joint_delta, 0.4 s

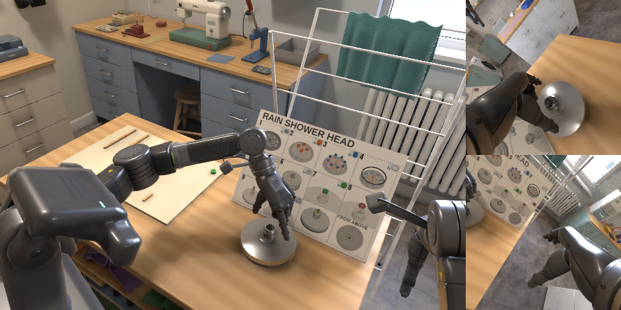R joints 109 49 -58 88 -101 96 -158, 557 -277 254, 0 0 -100, 97 24 0, 96, tips 15 -12 123, 21 106 124, 4 106 125, -13 107 122, -28 104 102. L joints 99 23 -73 67 112 -81 -49, 571 45 91, 0 0 -100, 6 100 0, 71, tips 15 12 123, 16 -105 124, 6 -44 75, -10 -40 66, -22 -39 60. Torso joints 192. Base. Camera 61 -323 748, 57 58 -58, 73 -68 3

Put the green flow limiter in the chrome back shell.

R499500500501500500501500 L520542493529500513556476t500482497i499517499m500500499r500500500l500500500 B500500500
